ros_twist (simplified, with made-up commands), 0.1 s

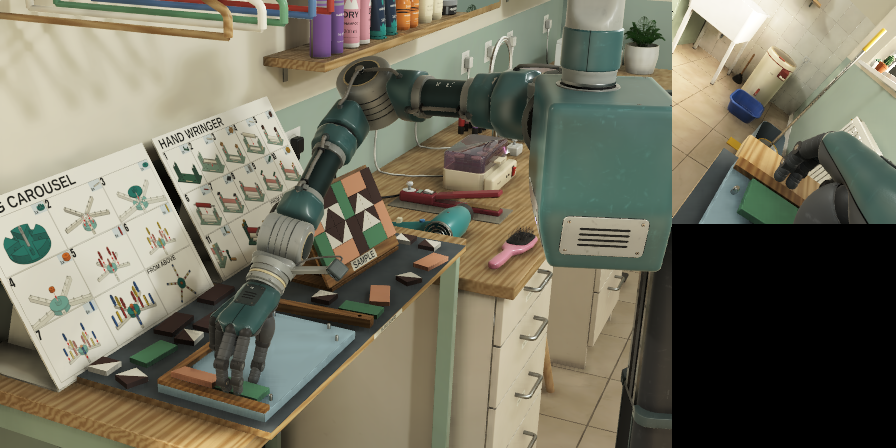R 502 54 928, 9 24 -97, 34 90 25, 42, tips 14 18 124, 23 74 125, 6 76 126, -10 40 59, -22 41 54. Base. Camera 245 1249 1609, 10 -93 -34, -99 -11 1

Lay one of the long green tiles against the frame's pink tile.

twist: {linear: {x: 0.004, y: 0.009, z: 0.000}, angular: {x: 0.00, y: 0.00, z: 0.00}}
gripper: {position: 0.042}
thumb: {thumb_x: 0.000, thumb_y: 0.000, thumb_z: 0.000}
index: {index_x: 0.000, index_y: 0.000, index_z: 0.000}
middle: {middle_x: 0.000, middle_y: 0.000, middle_z: 0.000}
ring: {ring_x: 0.000, ring_y: 0.000, ring_z: 0.000}
little: {little_x: 0.000, little_y: 0.000, little_z: 0.000}
cmd_vel: {linear: {x: 0.000, y: 0.000}, angular: {z: 0.00}}
